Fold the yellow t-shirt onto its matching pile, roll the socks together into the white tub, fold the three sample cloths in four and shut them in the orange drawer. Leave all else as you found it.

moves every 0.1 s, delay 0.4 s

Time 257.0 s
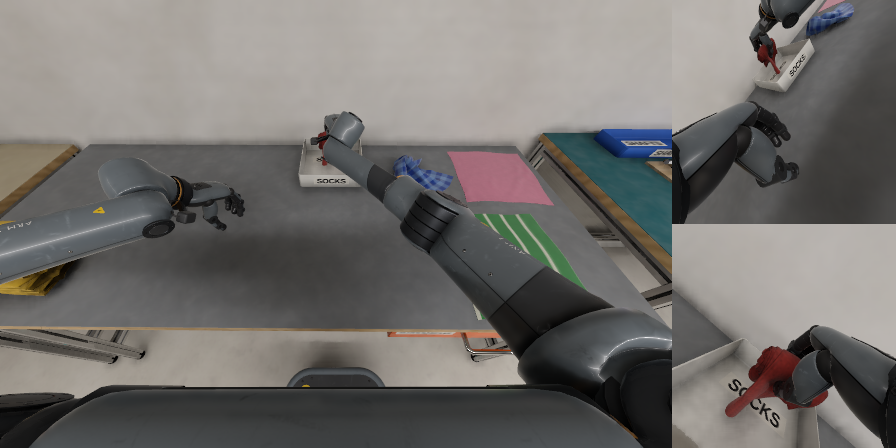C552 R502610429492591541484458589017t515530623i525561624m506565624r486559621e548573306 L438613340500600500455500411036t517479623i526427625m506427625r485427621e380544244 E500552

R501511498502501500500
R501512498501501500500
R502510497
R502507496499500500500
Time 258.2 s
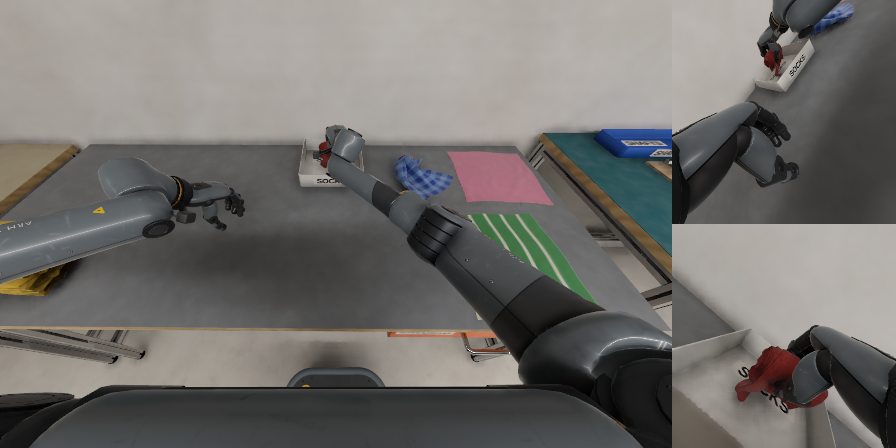C552 R502617425491590543483456588016t515530623i525561624m506565624r486559621e552580304 L438613340501600500455500411036t517479623i526427625m506427625r485427621e379544244 E500552

hold
hold
hold
R500500497499499499500
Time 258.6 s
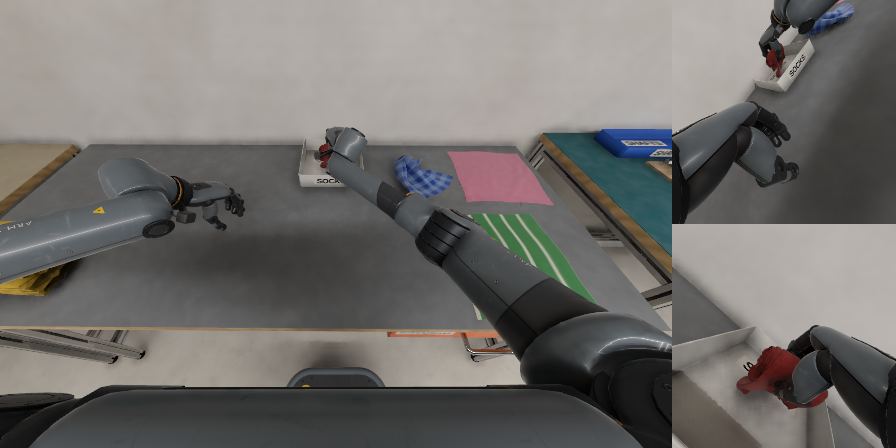C552 R503617423491591540481459589016t515530623i525561624m506565624r486559621e556582304 L438613340501600500455500411036t517479623i526427625m506427625r485427621e379544244 E500552

R501501493498498499500
R502502492497498499500
R502502491496498499500
R502502491496498499500
R501504491495499499500
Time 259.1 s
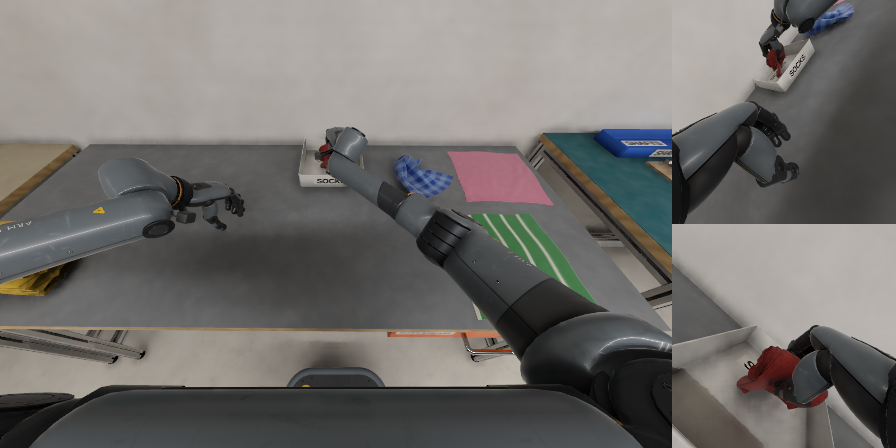C552 R503618422491592539480460590016t515530623i525561624m506565624r486559621e557582304 L438613340501600500455500411036t517479623i526427625m506427625r485427621e379544244 E500552

R502505492495499499500
R502505492495499498500
R502506493494499498500
R501506494494499499500
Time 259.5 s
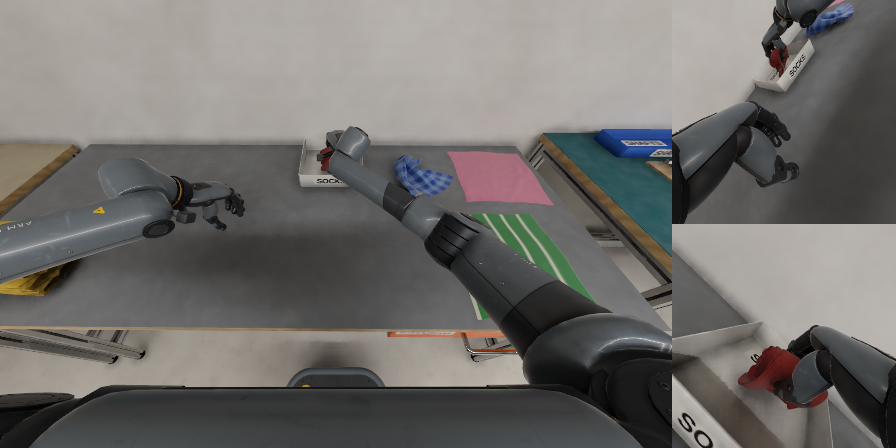C552 R504619418492594533476466591016t516530623i525561624m506565624r486559621e561583303 L438613340501600500455500411036t517479623i526427625m506427625r485427621e379544244 E500552

R501506496495499499500
R500506497495499499500
R500506498495500499500
R500505500496500499500
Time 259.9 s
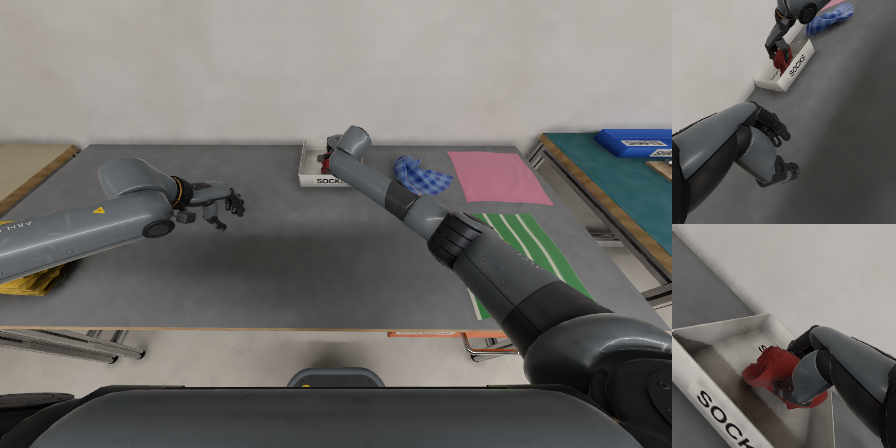C552 R504622415493596526474474593016t516530623i525561624m506564624r486559621e562583303 L438613340500600500455500411036t517479623i526427625m506427625r485427621e379544244 E500552

R500504500496500498500
R500503500
R500502500498500500500
R500501500499500500500
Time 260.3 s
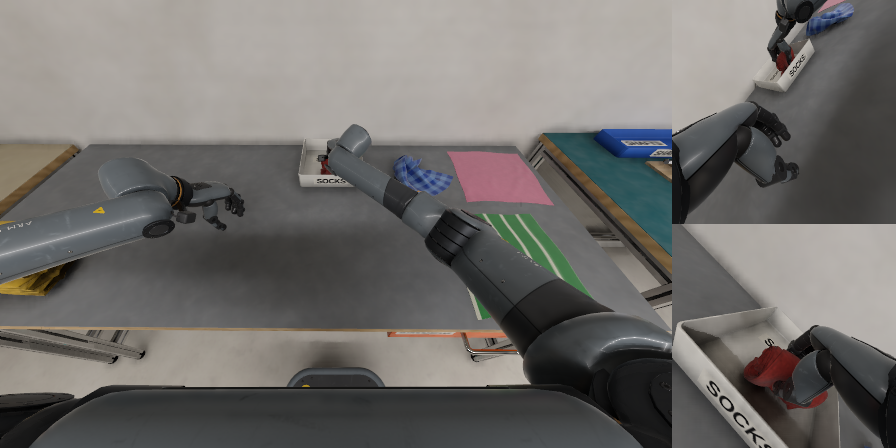C552 R505625413495598519473481594016t516530623i525561624m506564624r486559621e561582304 L438613340500600500455500411036t517479623i526427625m506427625r485427621e379544244 E500552

hold
hold
R501501501499501500500
R501503501497501499500
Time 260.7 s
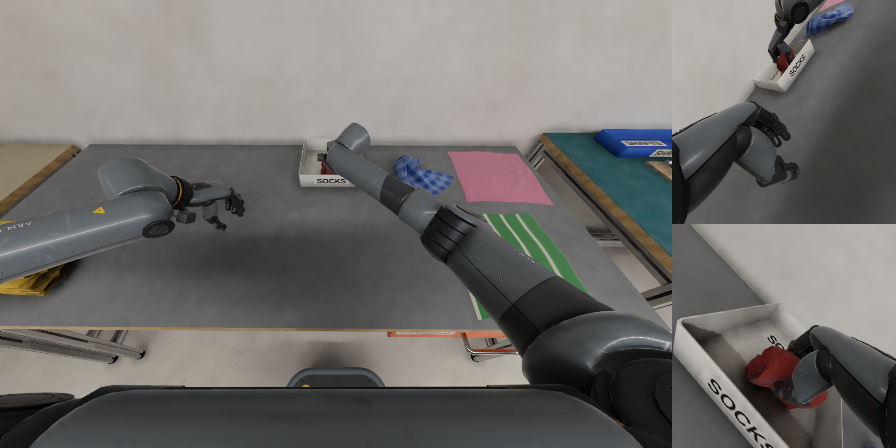C552 R505626413496599515473485595016t516530623i525561624m506564624r486559621e559580305 L438613340500600500455500411036t517479623i526427625m506427625r485427621e379544244 E500552

R500504501497500499500
R500504501497500499500
hold
hold
